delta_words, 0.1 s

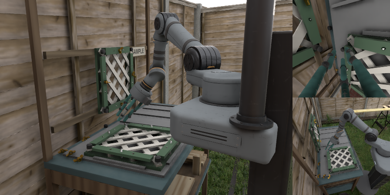R -133 378 1217, -62 78 10, 76 56 34, 37. Base. Camera 476, 0 22 98, 100 1 0

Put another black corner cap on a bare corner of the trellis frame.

R right 5 down 1 away 31 tipaway 6 ccw 3 tipleft 6 B500500500
